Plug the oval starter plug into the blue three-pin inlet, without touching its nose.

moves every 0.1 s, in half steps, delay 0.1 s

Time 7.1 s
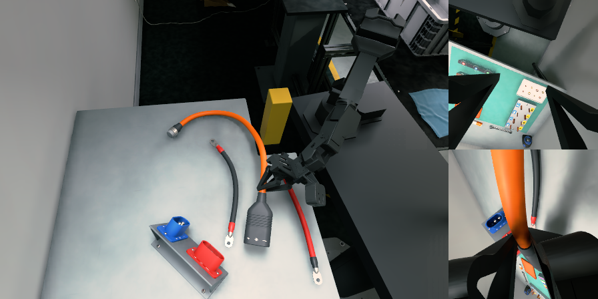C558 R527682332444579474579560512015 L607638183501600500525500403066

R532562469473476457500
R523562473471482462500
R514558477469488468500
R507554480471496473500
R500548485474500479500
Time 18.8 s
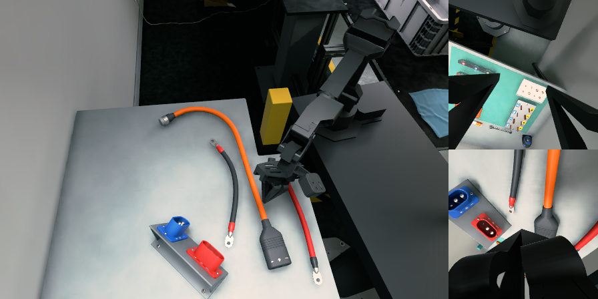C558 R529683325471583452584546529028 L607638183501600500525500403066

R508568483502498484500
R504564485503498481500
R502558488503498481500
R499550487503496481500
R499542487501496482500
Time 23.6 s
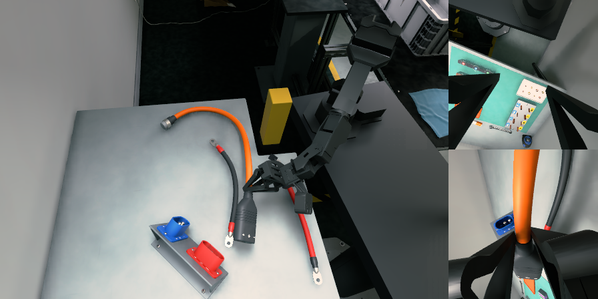C558 R514679336422562493559577524021 L607638183501600500525500403066

R452454529532510556500
R460456524529508547500
R471462514519504533500
R483468507511502521500
hold
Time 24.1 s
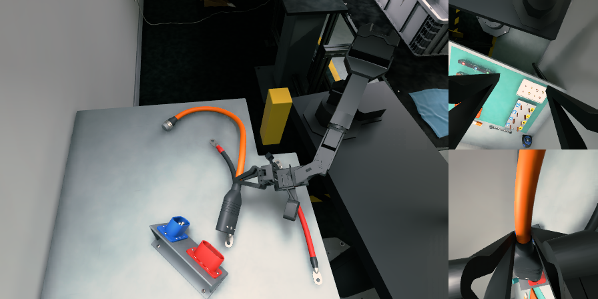C558 R507676340409541506540585533021 L607638183501600500525500403066

R494474502
hold
hold
R485468504507500512500
R475462507512502519500
R464462513521506524500
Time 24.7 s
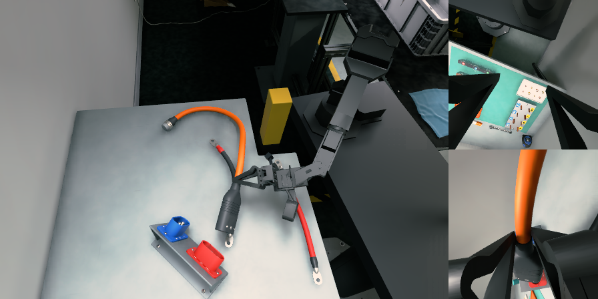C558 R507676341408539507539585534021 L607638183501600500525500403066

R457462521529510527500
R452464525536514528500
R452466525539516529500
R452464520539518529500
R455460517536518528500
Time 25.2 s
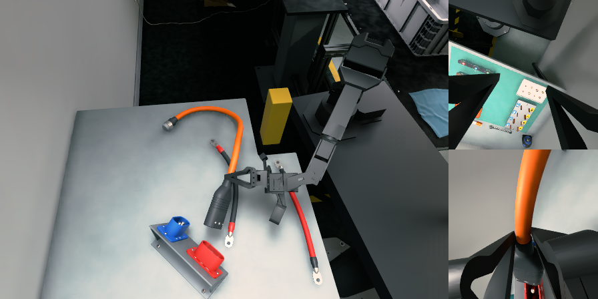C558 R500675344405524520531582548021 L607638183501600500525500403066

R459454511533516527500
R463452509528516525500
R469454504523514523500
R475456502517512519500
R483458501513508516500
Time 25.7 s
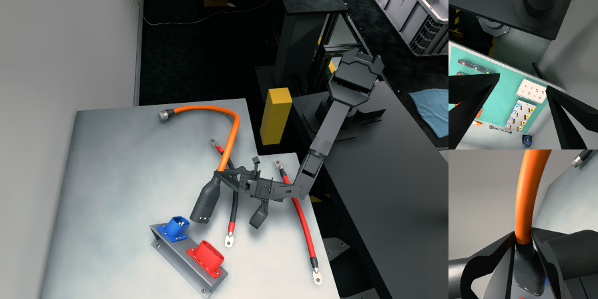C558 R494673346406508533527575560020 L607638183501600500525500403066

R484458503510506513500
hold
R491462499
hold
hold
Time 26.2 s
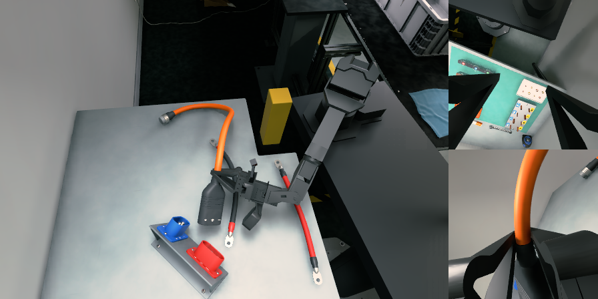C558 R493673347407503536527574562019 L607638183501600500525500403066

hold
hold
R514442492487500499500
R532424482471498488500
R550422470463496479500
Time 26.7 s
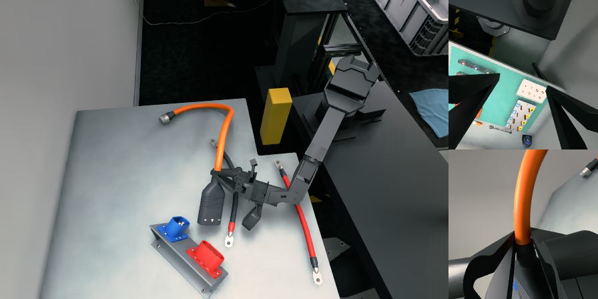C558 R493674347407505537529574561019 L607638183501600500525500403066

R561416461459494474500
R567426458461492471500
R571446457464492467500
R574458455466490467500
R575468453465488465500
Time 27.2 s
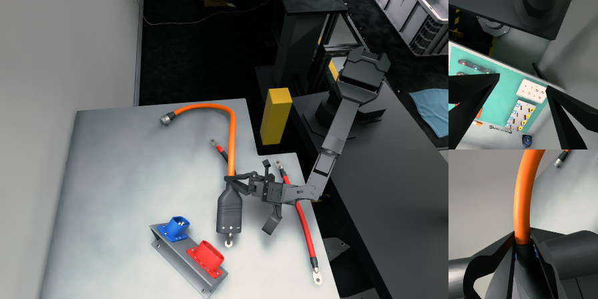C558 R505675340412535532547574547019 L607638183501600500525500403066

R575476451466486462500
R572482450466486460500
R570488450466488460500
R565498453466488460500
R556526459470492461500
